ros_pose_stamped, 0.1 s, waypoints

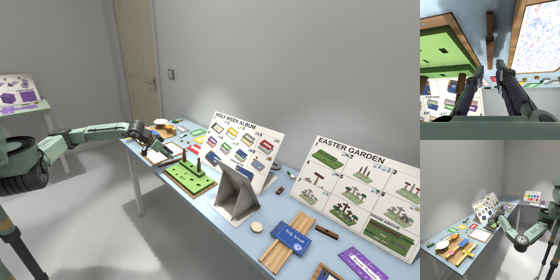R 794 55 858, 62 -11 -78, 17 99 0, 25. Base. Camera 308 -764 1439, 62 64 -46, 73 -69 2
pose: {position: {x: 0.7943, y: 0.0546, z: 0.8578}, orientation: {x: 0.080, y: 0.939, z: -0.029, w: 0.332}}
gripper: {position: 0.0250}
base: {forward: 0.0000, left: 0.0000, turn_left: 0.000}

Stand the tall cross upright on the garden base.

pose: {position: {x: 0.7982, y: 0.0544, z: 0.8319}, orientation: {x: 0.080, y: 0.940, z: -0.029, w: 0.332}}
base: {forward: 0.0009, left: 0.0006, turn_left: 0.000}
